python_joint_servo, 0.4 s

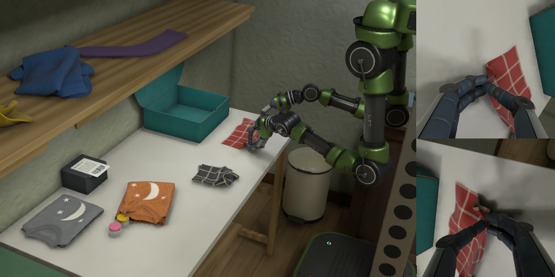R joints -12 -17 120 17 -35 154, 507 -117 26, 49 9 -87, -77 -43 -48, 0, tips 0 -7 142, 12 9 145, -12 8 145. L joints -16 -18 120 16 -35 152, 494 88 25, 49 -10 -87, 72 -52 47, 0, tips 0 4 141, 12 -6 144, -12 -5 144. Torso joints 557. Base. Camera -120 1739 1040, 38 -78 -49, -89 -45 3
right.servo_j([-0.203, -0.300, 2.088, 0.291, -0.607, 2.680])
right.gripper.move(0.000)
right.move_thumb(0.000, -0.007, 0.142)
right.move_index(0.012, 0.009, 0.145)
right.move_middle(-0.012, 0.008, 0.145)
left.servo_j([-0.285, -0.313, 2.095, 0.283, -0.604, 2.649])
left.gripper.move(0.000)
left.move_thumb(0.000, 0.004, 0.141)
left.move_index(0.012, -0.006, 0.144)
left.move_middle(-0.012, -0.005, 0.144)
torso.move(0.557)
base.move(0.000, 0.000, 0.000)

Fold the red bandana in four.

right.servo_j([-0.225, -0.330, 2.101, 0.197, -0.551, 2.812])
right.move_thumb(0.000, 0.006, 0.136)
right.move_index(0.012, -0.003, 0.140)
right.move_middle(-0.012, -0.003, 0.140)
left.servo_j([-0.312, -0.339, 2.110, 0.158, -0.557, 2.822])
left.move_thumb(0.000, -0.006, 0.136)
left.move_index(0.012, 0.003, 0.140)
left.move_middle(-0.012, 0.004, 0.140)
